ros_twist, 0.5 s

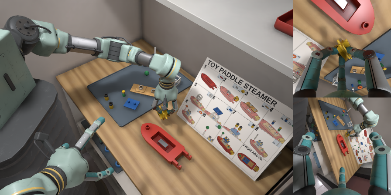R 369 -36 327, 7 84 -53, 96 8 26, 142, tips 0 -82 147, 71 41 147, -71 41 147. L 508 326 97, 0 0 -100, -81 -58 0, 21, tips 0 21 147, 15 -10 145, -14 -10 145. Base. Camera 597 -318 881, -17 65 -74, 97 24 -1

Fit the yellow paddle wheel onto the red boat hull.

right_twist: {linear: {x: 0.000, y: -0.001, z: 0.000}, angular: {x: 0.00, y: 0.00, z: 0.00}}
right_gripper: {position: 0.142}
right_thumb: {thumb_x: 0.000, thumb_y: 0.000, thumb_z: 0.000}
right_index: {index_x: 0.000, index_y: 0.000, index_z: 0.000}
right_middle: {middle_x: 0.000, middle_y: 0.000, middle_z: 0.000}
left_twist: {linear: {x: 0.065, y: -0.104, z: 0.002}, angular: {x: 0.02, y: 0.00, z: -0.67}}
left_gripper: {position: 0.007}
left_thumb: {thumb_x: 0.000, thumb_y: 0.000, thumb_z: 0.000}
left_index: {index_x: 0.000, index_y: 0.000, index_z: 0.000}
left_middle: {middle_x: 0.000, middle_y: 0.000, middle_z: 0.000}
cmd_vel: {linear: {x: 0.000, y: 0.000}, angular: {z: 0.000}}
